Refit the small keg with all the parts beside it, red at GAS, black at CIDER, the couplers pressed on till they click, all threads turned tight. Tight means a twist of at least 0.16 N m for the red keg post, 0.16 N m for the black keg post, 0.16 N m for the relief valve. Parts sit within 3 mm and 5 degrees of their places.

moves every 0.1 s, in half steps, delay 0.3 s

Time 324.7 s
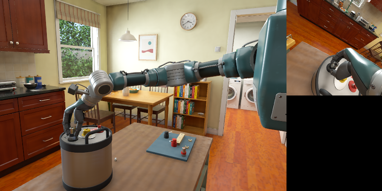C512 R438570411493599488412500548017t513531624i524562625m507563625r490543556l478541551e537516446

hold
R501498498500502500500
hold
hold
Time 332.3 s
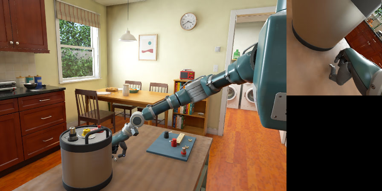C512 R470622457500600500401500485009t518530606i518564607m506543575r490540566l479539560e566534462

hold
hold
R500496496
hold
hold
R502498497
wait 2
R503500492500496500500
R504504490500492500500
R505506489500490500500
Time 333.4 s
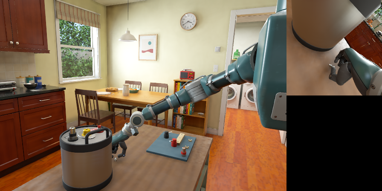C512 R470621457500600500401500485009t518530606i518564607m506543575r490540566l479539560e566534462

R503504488499488502500
R503504488499490502500
R503506492
R503506495
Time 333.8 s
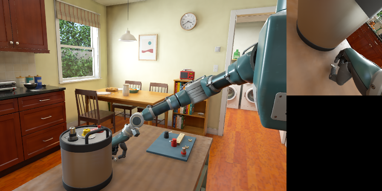C512 R471622456500600500402500479009t518530606i518564607m506543575r490540566l479539560e566535462

R502506497
R501506498
R501506498
R502504497
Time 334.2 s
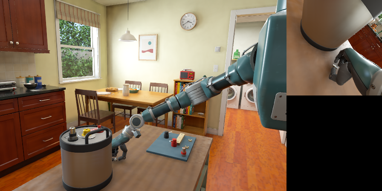C512 R471624455499600499403499476009t518530606i518564607m506543575r490540566l479539560e567537461

R502504497
hold
R502504497
R502498497
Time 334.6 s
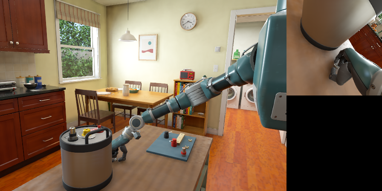C512 R471626455499600499403499476009t518530606i518564607m506543575r490540566l479539560e566538460

Rt500499501
Ri500500501
hold
hold
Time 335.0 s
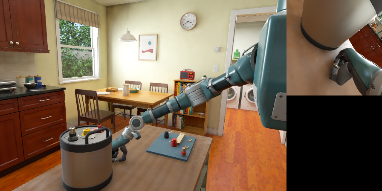C512 R471626455499600499403499476008t518530606i518564607m506543575r490540566l479539560e566538460

hold
Rt500505500i500495500
hold
Ri501495500
Ri501495500
Rt500501500i501495500
Rt500502500i500495500
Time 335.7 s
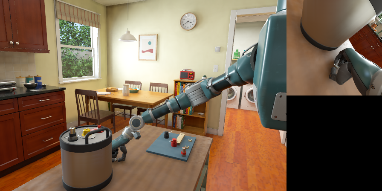C512 R471626455499600499403499476004t518533607i518561608m506543575r490540566l479539560e566538460

Rt500498500i500499500
Rt500501498i500498498m500500498r500500498l500500499
Rt501503497i501497497m500500497r500500497l500500497
R501498498t500502498i500499499m500500497
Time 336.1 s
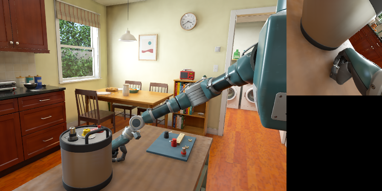C512 R471626455499600499403499476000t518535607i519556608m506543575r490540566l479539560e566538460

Rt500501500i500499500m500500497r500500497l500500497
Ri500499501m500500497r500500497l500500498
Rm500500497l500500498
R502498497t500502500i500498500m500500497r500501498l500501498
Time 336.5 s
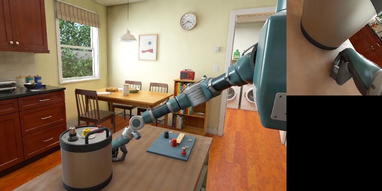C512 R471626455499600499403499476000t518536604i519554606m506543572r490540564l479539558e566538460

R502500497
Rr500501499
hold
hold
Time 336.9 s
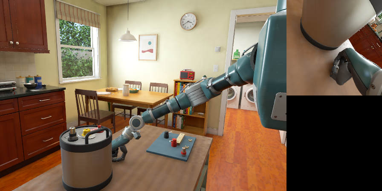C512 R471626455499600499403499476000t518536605i519553607m506544568r490540561l479540555e566538460

R502492497
R502484497m500500501
R500478496
R500478496
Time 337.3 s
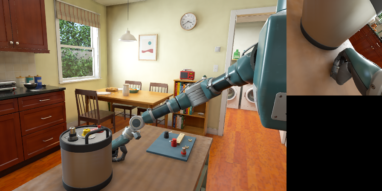C512 R471626455499600499403499476000t518537605i519552607m506543567r490541560l479540554e566538460

R500478496i500498500
R501480498
Rt500502500i500498499
R502496497m500500499
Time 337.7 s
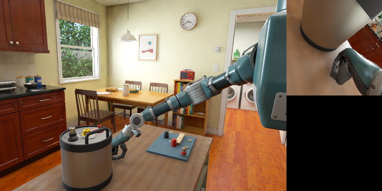C512 R471622455499600499403499476000t518537605i519553607m506543568r490541560l479540554e567536462

Ri501497498
Rt500502499
hold
Rt500503499m500501499r499501499
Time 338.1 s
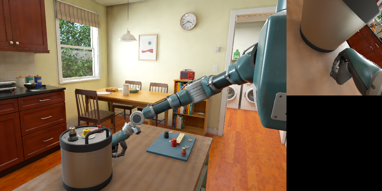C512 R471620455499600499403499476000t518537606i519552608m506543568r490541560l479540554e568535463

Rl500500499
hold
R502496497i500496498r500500499
R504486498503504499500m500500499
